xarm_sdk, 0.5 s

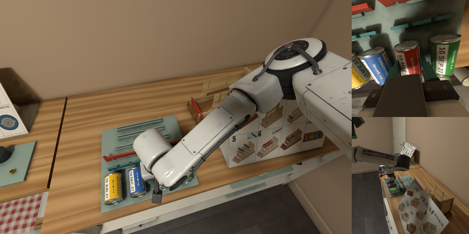R 689 137 42, 0 0 -100, -18 -98 0, 53. Base. Camera 510 163 605, 56 -27 -79, -43 -90 0
arm.set_servo_cartesian([689.5, 137.0, 41.9, -179.9, -0.2, -10.2])
arm.set_gripper_position(484)
base.move(0.0, 0.0, 0.0)

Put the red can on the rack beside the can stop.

arm.set_servo_cartesian([710.4, 105.5, 113.0, -179.9, -0.2, -10.0])
arm.set_gripper_position(377)
